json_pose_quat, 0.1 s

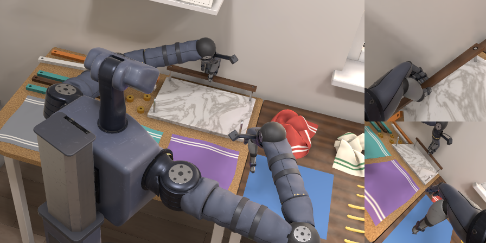R 405 -245 932, 0 0 -100, 74 67 0, 96, tips 15 -12 123, 21 106 124, 4 106 125, -13 107 122, -28 104 102. L 700 119 869, 0 0 -100, -94 -33 0, 16, tips 15 -31 124, 21 -63 125, 4 -62 125, -12 -61 122, -28 -59 109. Base. Camera -675 -733 2144, 59 42 -69, 63 -77 8
{"right": {"position": [0.405, -0.245, 0.932], "rotation": [0.000, -0.408, -0.913, 0.000], "gripper": 0.096, "thumb": [0.015, -0.012, 0.123], "index": [0.021, 0.106, 0.124], "middle": [0.004, 0.106, 0.125], "ring": [-0.013, 0.107, 0.122], "little": [-0.028, 0.104, 0.102]}, "left": {"position": [0.700, 0.119, 0.869], "rotation": [0.002, -0.815, 0.579, 0.001], "gripper": 0.016, "thumb": [0.015, -0.031, 0.124], "index": [0.021, -0.063, 0.125], "middle": [0.004, -0.062, 0.125], "ring": [-0.012, -0.061, 0.122], "little": [-0.028, -0.059, 0.109]}, "base": [0.000, 0.000, 0.000]}

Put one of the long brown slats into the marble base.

{"left": {"position": [0.699, 0.119, 0.864], "gripper": 0.001, "thumb": [0.013, -0.058, 0.113], "index": [0.020, -0.047, 0.120], "middle": [0.004, -0.052, 0.121], "ring": [-0.012, -0.057, 0.120]}}
